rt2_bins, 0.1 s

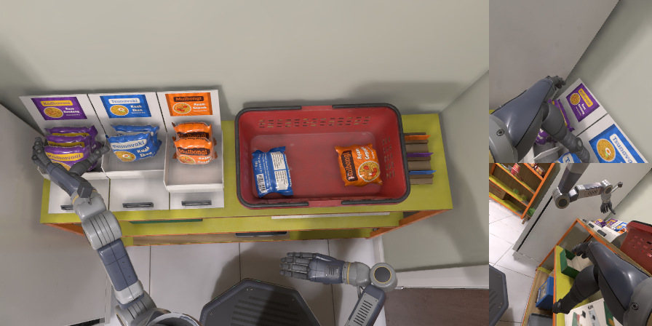R 288 -47 726, -3 50 -87, -6 87 50, 96, tips 16 -18 120, 21 111 121, 4 112 123, -12 112 119, -28 110 98. L 454 572 1045, 94 14 -32, 12 -99 -8, 96, tips 15 31 112, 21 -124 112, 4 -124 113, -12 -125 110, -29 -120 90. Base. Camera 221 106 2061, 26 5 -96, 21 -98 0

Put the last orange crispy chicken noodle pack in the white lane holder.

0 128 128 128 128 128 128 0 128 128 128 128 128 128 128 128 128 128 128 128 128 128 128 135 110 130 132 139 118 0 128 128 128 128 128 128 128 128 128 128 128 128 128 128 128 128 128 128
